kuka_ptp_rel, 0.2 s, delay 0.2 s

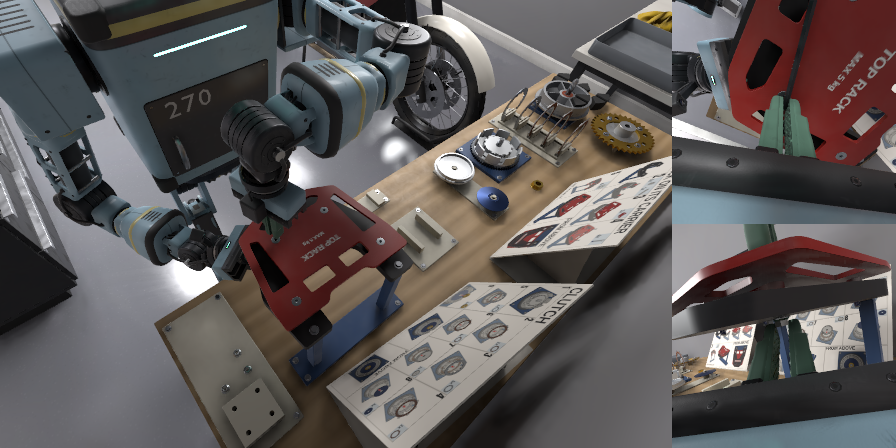R joints -2 14 -26 111 -7 23 14, 396 -68 166, 75 51 41, 56 -83 0, 11. L joints 104 3 -86 90 93 -94 -166, 399 -64 255, 1 0 -100, 96 30 0, 4. Torso joints 504. Base. Camera 717 -216 771, -42 39 -82, 63 77 5

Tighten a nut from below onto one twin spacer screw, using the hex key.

R: PTP_REL {A1 -0.01, A2 0.02, A3 0.01, A4 0.05, A5 0.00, A6 0.00, A7 0.00}
R: GRIP(26.2)
L: PTP_REL {A1 0.47, A2 0.11, A3 -0.56, A4 0.05, A5 0.67, A6 0.80, A7 24.58}
L: GRIP(0.0)
